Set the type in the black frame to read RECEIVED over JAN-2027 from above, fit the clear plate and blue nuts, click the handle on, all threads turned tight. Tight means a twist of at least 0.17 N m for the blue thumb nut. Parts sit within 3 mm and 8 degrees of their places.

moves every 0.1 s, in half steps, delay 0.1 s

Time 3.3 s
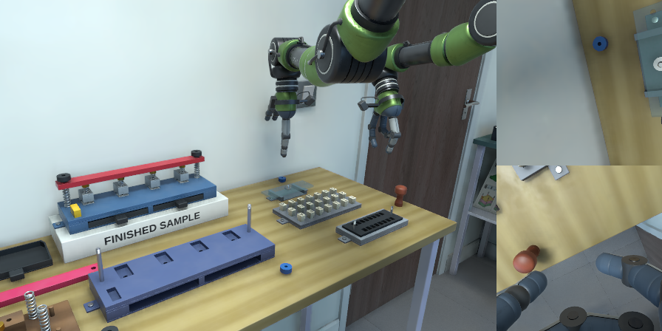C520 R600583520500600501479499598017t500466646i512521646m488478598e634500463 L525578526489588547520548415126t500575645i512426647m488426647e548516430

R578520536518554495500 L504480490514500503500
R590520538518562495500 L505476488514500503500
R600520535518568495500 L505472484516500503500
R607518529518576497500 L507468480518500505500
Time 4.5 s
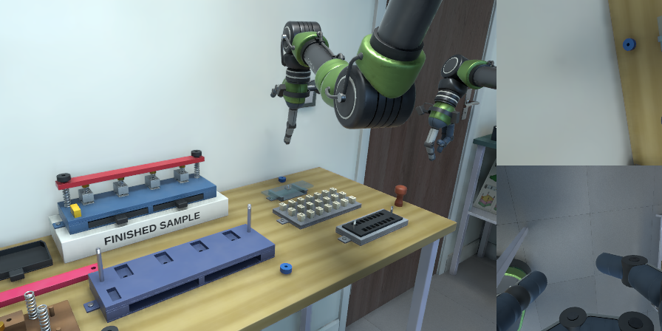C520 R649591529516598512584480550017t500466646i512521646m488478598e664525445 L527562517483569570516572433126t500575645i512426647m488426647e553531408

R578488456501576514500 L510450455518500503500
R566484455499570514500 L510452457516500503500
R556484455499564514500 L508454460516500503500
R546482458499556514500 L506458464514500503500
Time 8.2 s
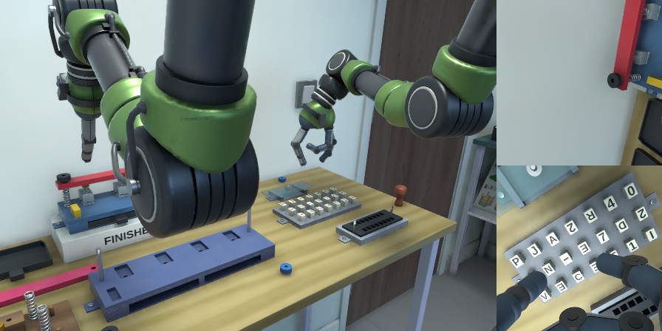C520 R548586494505600504599494516017t500466646i512521646m488478598e586535411 L424547432452555568532583455126t500575645i512426647m488426647e490537337

hold
hold
hold
hold
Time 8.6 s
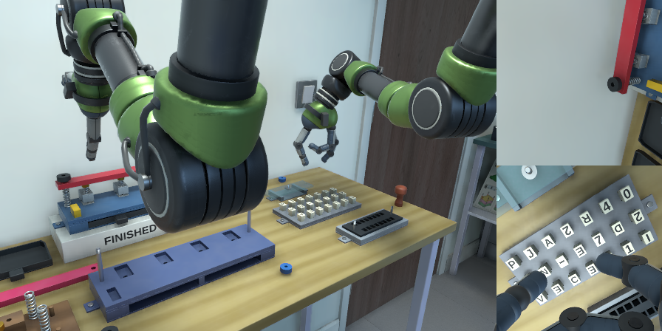C520 R549586494505600504599494516017t500466646i512521646m488478598e586535411 L424546432452555568531583455126t500575645i512426647m488426647e491537337

hold
hold
hold
hold
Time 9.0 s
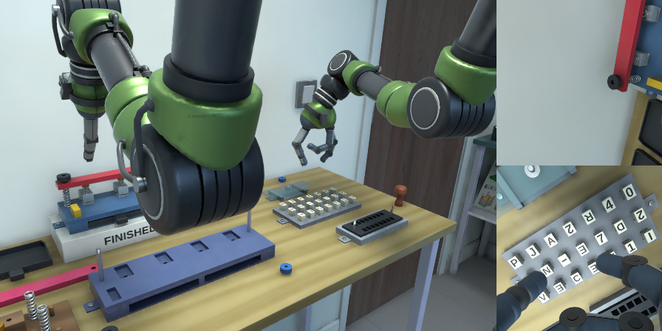C520 R549586494505600504599494516017t500466646i512521646m488478598e586535411 L424547432452555568531583455126t500575645i512426647m488426647e490537337

hold
Rt500512500
Rt500518501
Rt500518500
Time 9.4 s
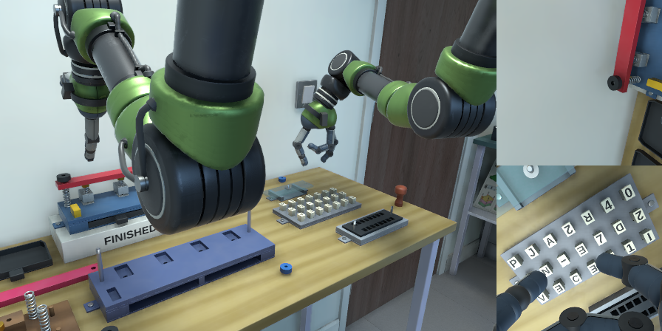C520 R549586494505600504599494516015t500467646i512521646m488478598e586535411 L424546432452555568531583455126t500575645i512426647m488426647e490537337

Rt500518499
Rt500512498
hold
hold
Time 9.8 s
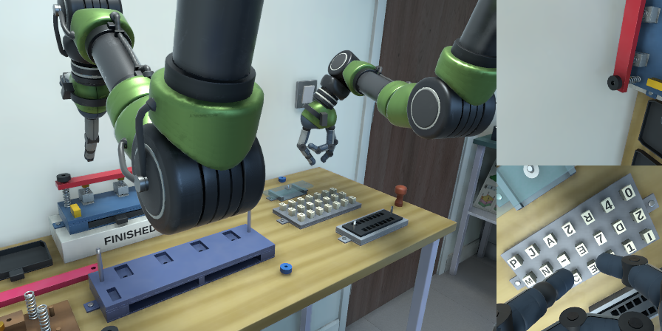C520 R549586494505600504599494516000t500489646i512521646m488478598e586535411 L424546432452555568531583455126t500575645i512426647m488426647e490537337

hold
hold
R502498498506494504500
R504498498514484505500
R506498498520470507500
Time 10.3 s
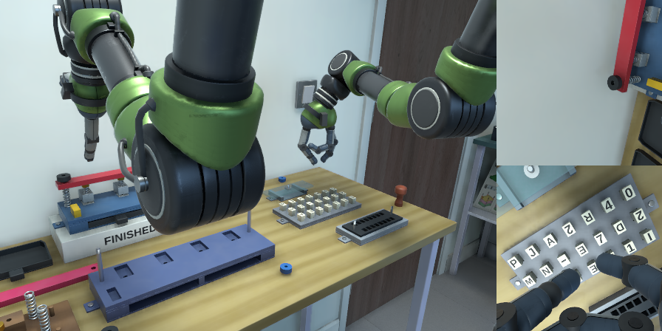C520 R549586494505600505599495516000t500492645i512521646m488478598e586535411 L424546432452555568531583455126t500575645i512426647m488426647e490537337

R508500496522456505500
R510498498526442503500
R514500499532430500500
R518500501536420498500
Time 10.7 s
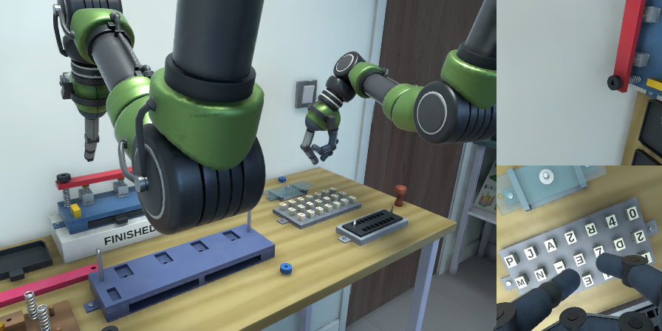C520 R550586495499598517593494537000t500492645i512521646m488478598e588536407 L424546432452555568531584455126t500575645i512426647m488426647e490537337

R520500503540412494500
R520500505541406486500
R522500505543402478500
R522500507539398470500
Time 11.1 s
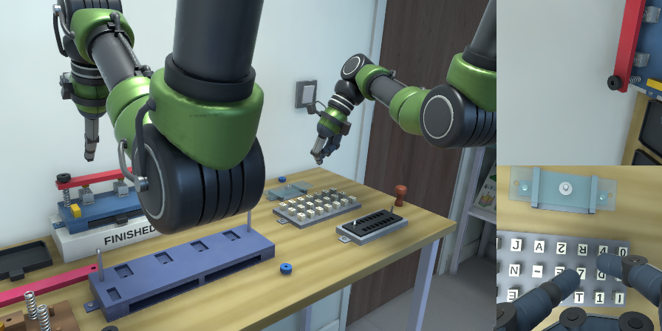C520 R553586496489593536565480573000t500492645i512521646m488478598e589537404 L424546432452555568531583455126t500575645i512426647m488426647e490537337

R524498507534396462500
R524498507532394456500
R524498509530394453500
R524498509524392451500
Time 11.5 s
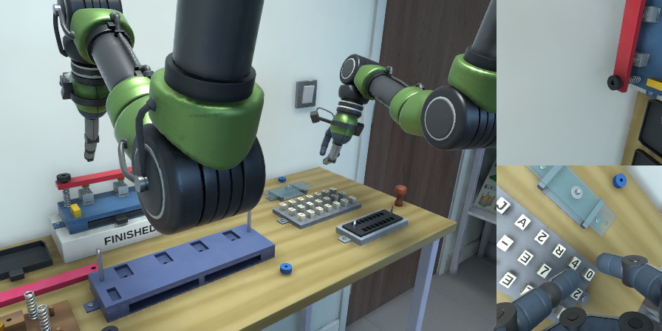C520 R557586498482587547510455589000t500492645i512521646m488478598e589537403 L424546432452555568531583455126t500575645i512426647m488426647e490537337

R524498509516394447500
R522502509507396446500
R522510509502398448500
R521530511492402450500
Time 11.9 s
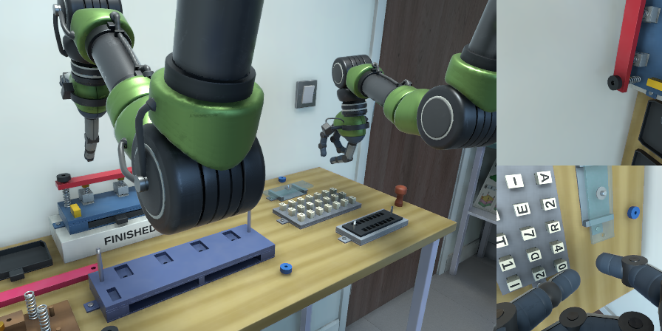C520 R560586500478587544446452569000t500492645i512521646m488478598e588537404 L424546432452555568531583455126t500575645i512426647m488426647e490537337

R521548511484404453500
R519566511476410457500
R516578507470416463500
R512580505469426471500
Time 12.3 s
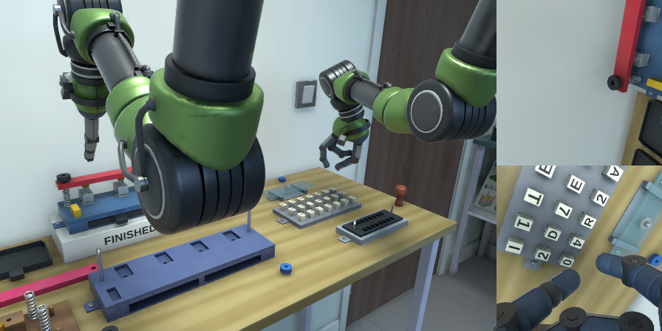C520 R564594501483595526408475529000t500492645i512521646m488478598e585535410 L424546432452555568531583455126t500575645i512426647m488426647e490537337

R510576506471434477500
R508562504473448483500
R504546502475462489500
R502526498484478493500
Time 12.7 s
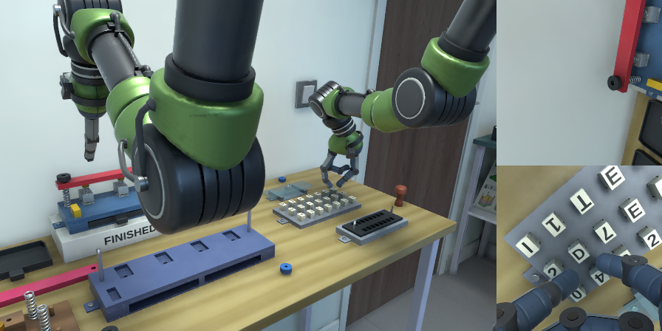C520 R566607502492600504401492493000t500492645i512521646m488478598e581532419 L424546432452555568531583455126t500575645i512426647m488426647e490537337

hold
hold
hold
hold
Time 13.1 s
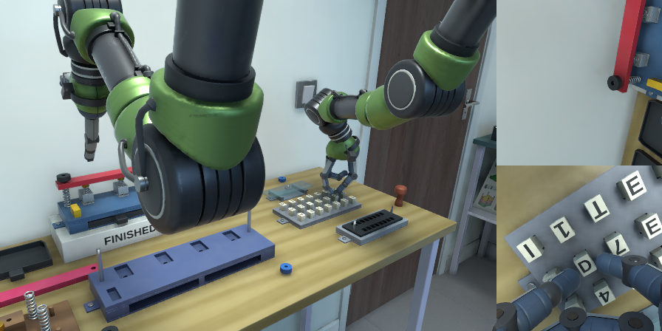C520 R566610502495600496401494484000t500492645i512521646m488478598e580529423 L424546432452555568531583455126t500575645i512426647m488426647e490537337

R500502498
R500508500
R500512500
R500512500
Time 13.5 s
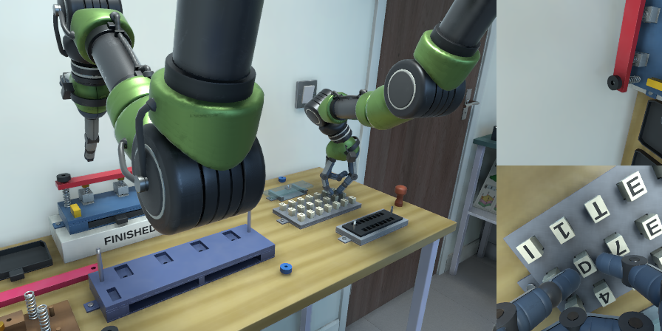C520 R566611502495600496401494484000t500492645i512521646m488478598e579529423 L424546432452555568531583455126t500575645i512426647m488426647e490537337

R500510498
R500508498
hold
hold
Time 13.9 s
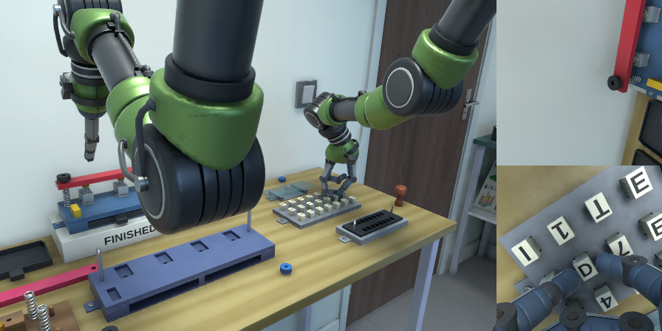C520 R566613502495600496401494484000t500492645i512521646m488478598e579529424 L424546432452555568531583455126t500575645i512426647m488426647e490537337

hold
Rt500503499i500496501
hold
Ri500497500
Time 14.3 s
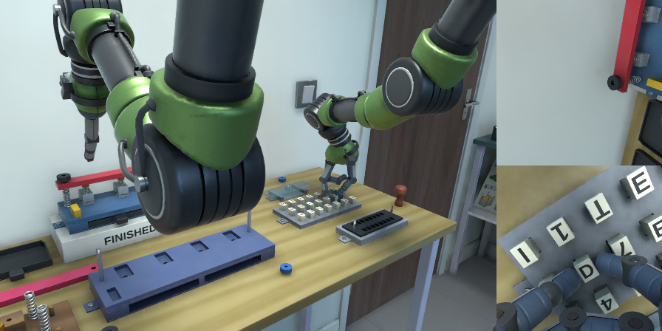C520 R566613502495600496401494484000t500492645i512521646m488478598e579528424 L424546432452555568531583455126t500575645i512426647m488426647e490537337

Rt500503499i500497500
Rt500504498i500496498
Rt500505498i500494498
Rt500506497i500493497
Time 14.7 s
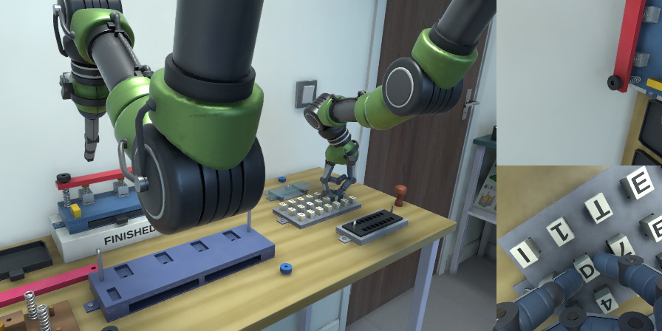C520 R566613502495600496401494484000t500494644i512520647m488478598e579528424 L424546432452555568531583455126t500575645i512426647m488426647e490537337

Ri500492497
Ri500491497
hold
hold
R502472498
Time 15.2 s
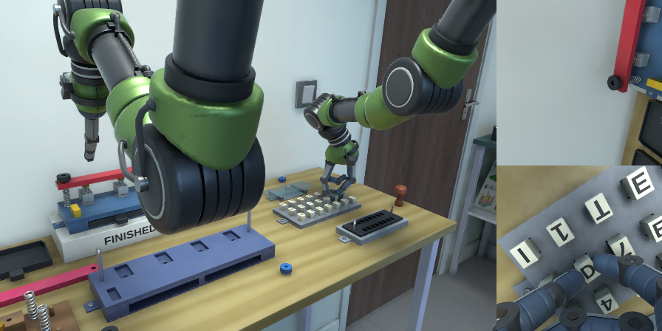C520 R566613502495600496401494484000t500496643i512519647m488478598e579529424 L424546432452555568531583455126t500575645i512426647m488426647e490537337

R502448498502502502500
R502436496504508504500
R504444494504518506500
R508462490504534508500
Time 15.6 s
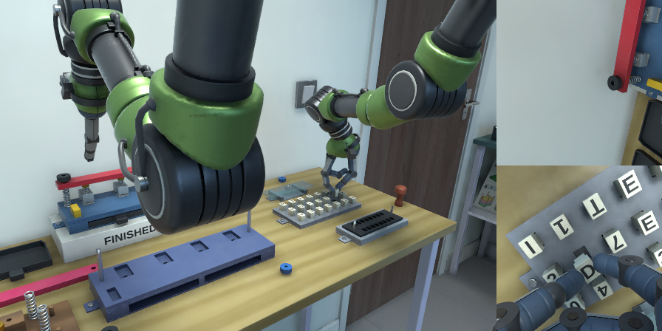C520 R566607503494600497401493486000t500496643i512519647m488478598e580530422 L424546432452555568531583455126t500575645i512426647m488426647e490537337

R509478488504548510500
R513490481505564514500
R517496475507574516500
R521498471509586518500
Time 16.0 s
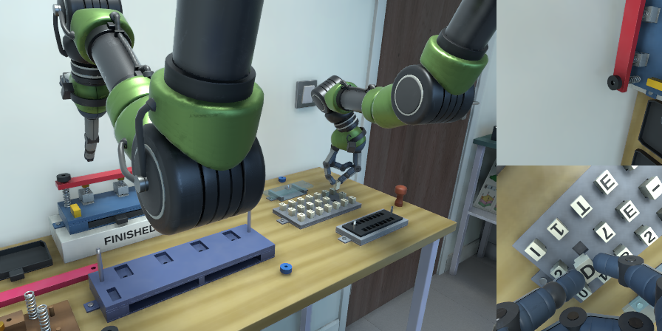C520 R567602501488599502401488509000t500496643i512519647m488478598e582531420 L424546432452555568531583455126t500575645i512426647m488426647e490537337

R522498467513594519500
R524500463513602519500
R526500461515608521500
R528500459517612519500
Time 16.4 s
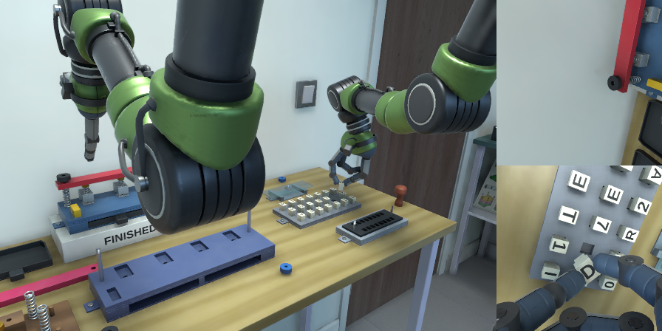C520 R570602496482597517420476555000t500496643i512519647m488478598e587534413 L424546432452555568531583455126t500575645i512426647m488426647e490537337

R528500457517616517500
R528498457517620513500
R526498455517622511500
R526498457514622507500
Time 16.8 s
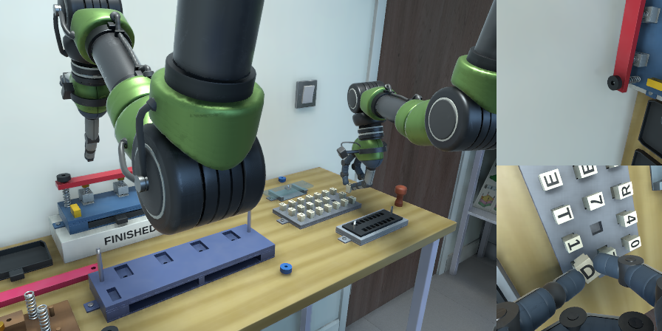C520 R575603490490593536472463589000t500496643i512519647m488478598e591538401 L424546432452555568531583455126t500575645i512426647m488426647e490537337

R524500457512622503500
R524500461510618500500
R522500463508616496500
R522500465506610494500
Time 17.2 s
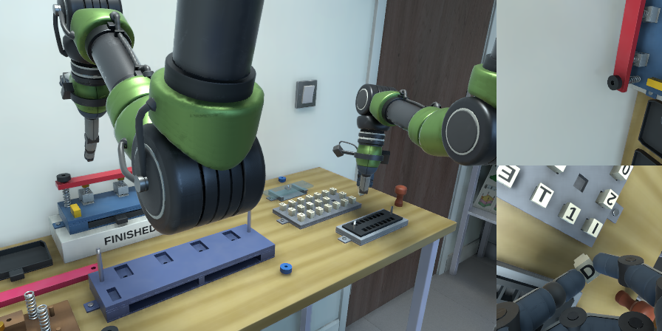C520 R579602484516590541535456582000t500496643i512519647m488478598e593540390 L424546432452555568531583455126t500575645i512426647m488426647e490537337

R519498469504604492500
R517500473502594490500
R515500477499586488500
R513506481499576488500
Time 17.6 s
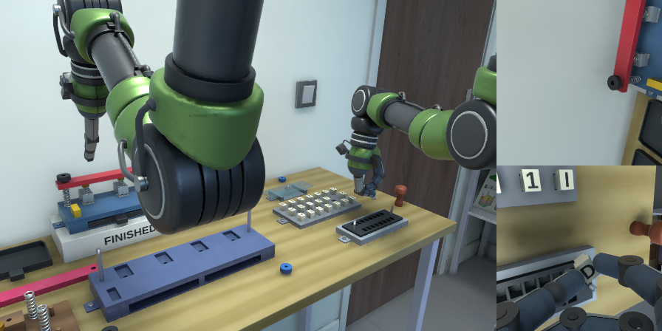C520 R583602479541587526574451547000t500496643i512519647m488478598e593540388 L424546432452555568531583455126t500575645i512426647m488426647e490537338

R511512485500564490500
R508520490498548492500
R504524494498532494500
R502520496
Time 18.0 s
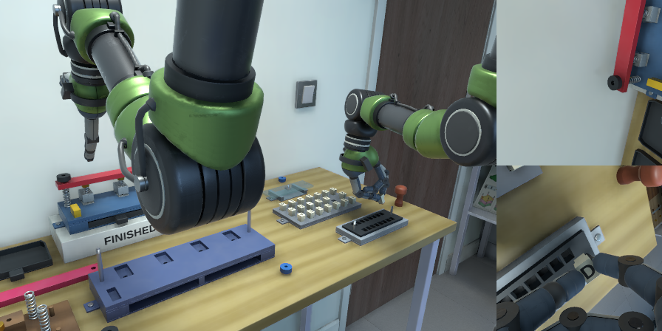C520 R585604476553585507583447517000t500496643i512519647m488478598e592540391 L424546432452555568531583455126t500575645i512426647m488426647e490537337

hold
R502502498500502500500
hold
hold
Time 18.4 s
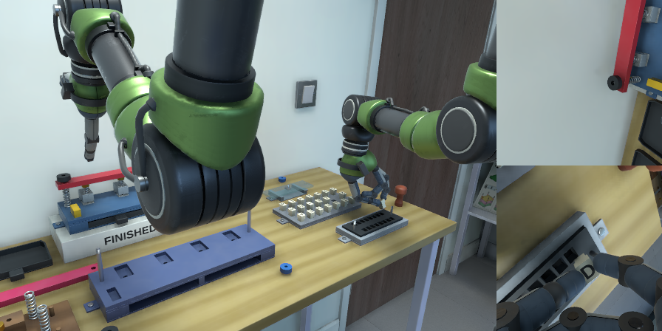C520 R586607476555584502583446511000t500496643i512519647m488478598e591539393 L424546432452555568531583455126t500575645i512426647m488426647e490537337

hold
hold
hold
R500500500
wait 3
R500508498502500496500
R500514498502500494500
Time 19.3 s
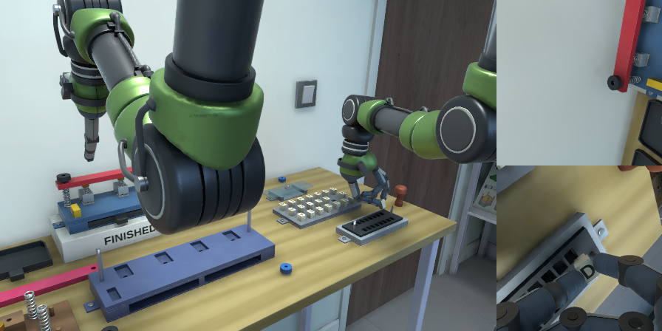C520 R586607476555584502583446511000t500496643i512519647m488478598e591539393 L424546432452555568531583455126t500575645i512426647m488426647e490537337

R500518498502500494500
R500516498
R500512498
R498506498
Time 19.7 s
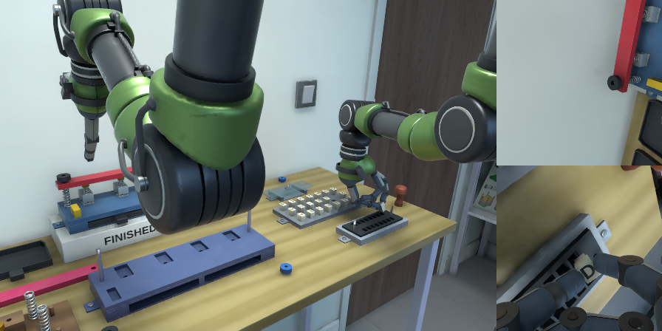C520 R585610476557582503581443510000t500496643i512519647m488478598e591539394 L424546432452555568531583455126t500575645i512426647m488426647e490537337

R498504498
R496502498
R498500498502500510500
R502498498505500522500
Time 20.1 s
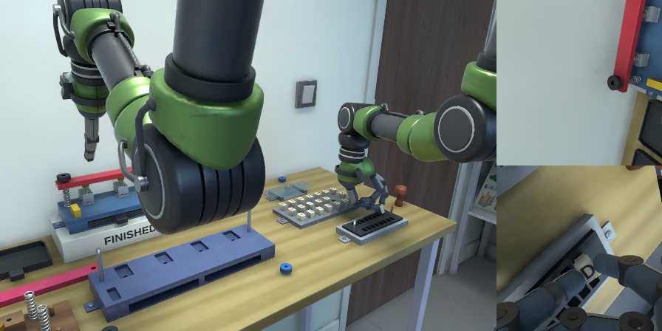C520 R585611476557582503581443510000t500496643i512519647m488478598e591539394 L424546432452555568531583455126t500575645i512426647m488426647e490537337

R510498498508500536500
R514500495508500544500
R518500495510500548500
R518502495510500548500
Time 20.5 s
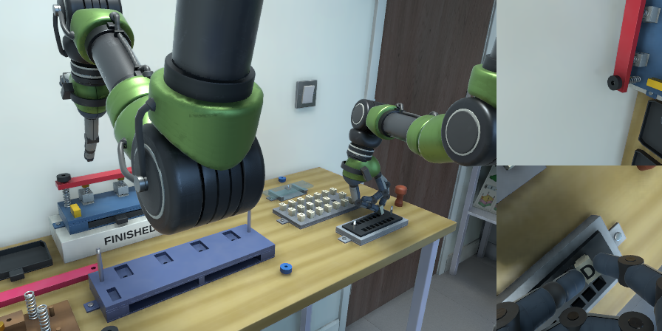C520 R585611476543590506590457509000t500496643i512519647m488478598e593540390 L424546432452555568531583455126t500575645i512426647m488426647e490537337

R514502497508500534500
hold
hold
hold
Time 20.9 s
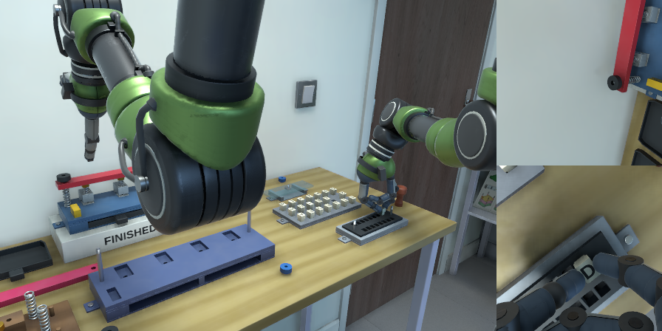C520 R587612476523597510597476507000t500496643i512519647m488478598e594540386 L424546432452555568531583455126t500575645i512426647m488426647e490537337

hold
hold
Rt500495502i500503500
Rt500492504i500505500
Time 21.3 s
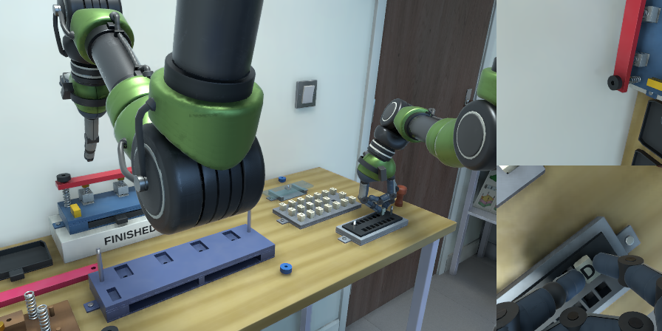C520 R587612476523597510597477508000t500496643i512519647m488478598e594540386 L424546432452555568531583455126t500575645i512426647m488426647e490537338

Rt500490504i500506500
Rt500495502i500503500
Rt500501499i500499500
Rt500506497
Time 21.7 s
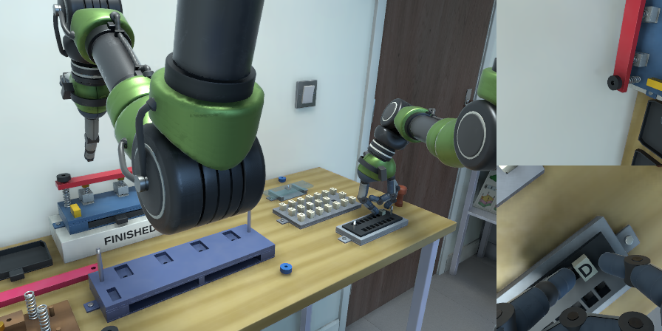C520 R587612476523597510597476507000t500488647i512524647m488478598e594540386 L424546432452555568531583455126t500575645i512426647m488426647e490537337

Ri500497500
Rt500503499
Ri500499500
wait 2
R500482498502492502500
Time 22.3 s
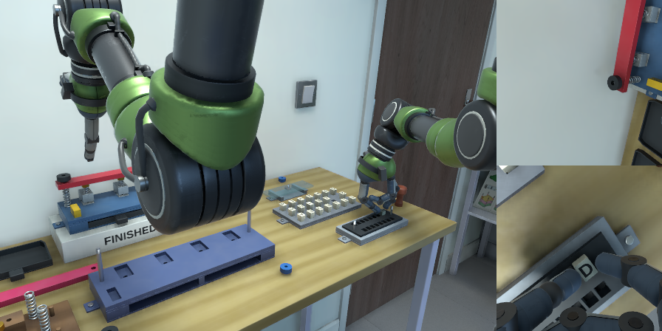C520 R587612476523597510597476508000t500493644i512521647m488478598e594540386 L424546432452555568531583455126t500575645i512426647m488426647e490537337

R498468498504484502500
R494466500506468504500
R490476502506456504500
R484488505508440504500
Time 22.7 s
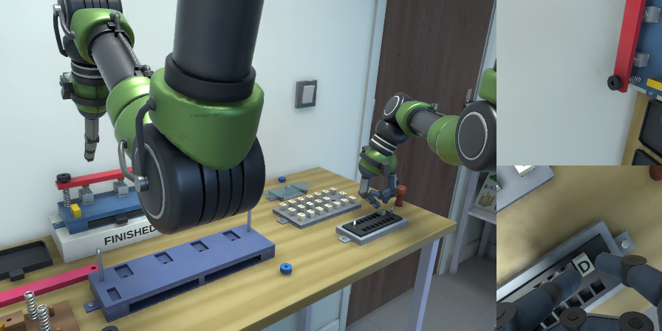C520 R587608476520597514596477518000t500493644i512521647m488478598e594540385 L424546432452555568531583455126t500575645i512426647m488426647e490537337

R478494509508428502500
R473498511508416500500
R469500515510408498500
R463500518508400498500
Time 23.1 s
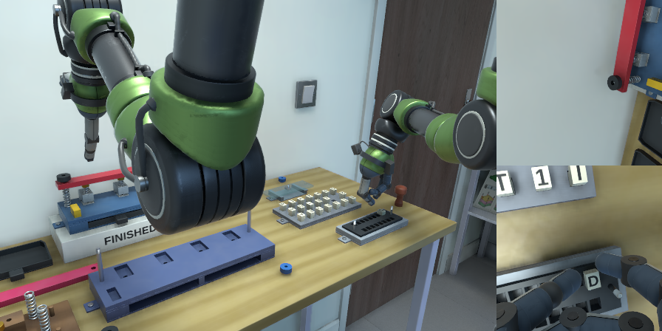C520 R583607478511596525581476554000t500493644i512521647m488478598e594540387 L424546432452555568531583455126t500575645i512426647m488426647e490537337

R461500518508394494500
R457498520508388492500
R455498522507384488500
R453498524505382486500
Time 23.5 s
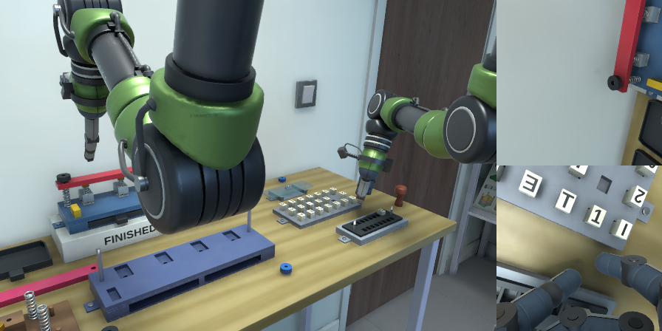C520 R576607482497594533535470589000t500493644i512521647m488478598e593540393 L424546432452555568531583455126t500575645i512426647m488426647e490537337

R451498524505380482500
R451498524501380480500
R451498524499380478500
R451498522497384476500
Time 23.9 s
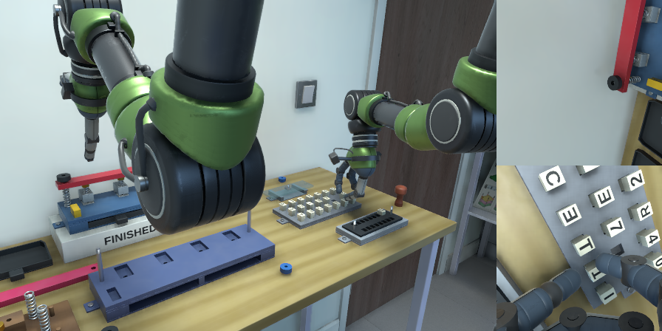C520 R568607486485595528468468589000t500493644i512521647m488478598e590538401 L424546432452555568531583455126t500575645i512426647m488426647e490537337

R453496522497386476500
R455496522495392476500
R459496520491396476500
R463498520489404478500
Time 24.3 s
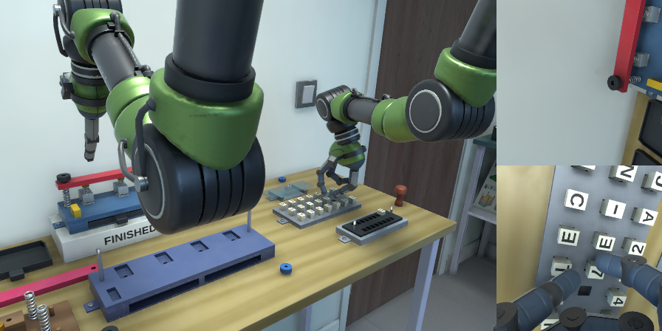C520 R560607490484597516417478551000t500493644i512521647m488478598e585536409 L424546432452555568531583455126t500575645i512426647m488426647e490537337

R467498516489412480500
R473502513489422484500
R478506509491434486500
R484514507492448490500
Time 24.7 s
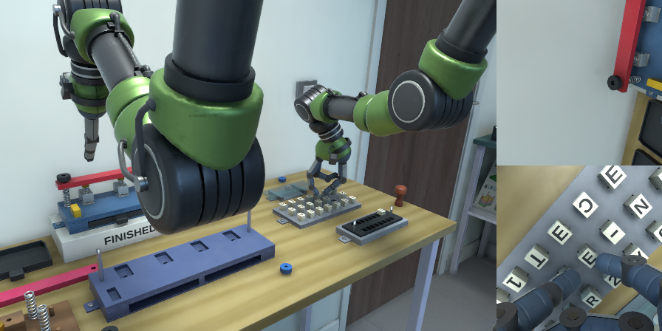C520 R555607493490599502401490506000t500493644i512521647m488478598e579533415 L424547432452555568531583455126t500575645i512426647m488426647e490537337

R492520502492462492500
R496516500494478496500
hold
hold
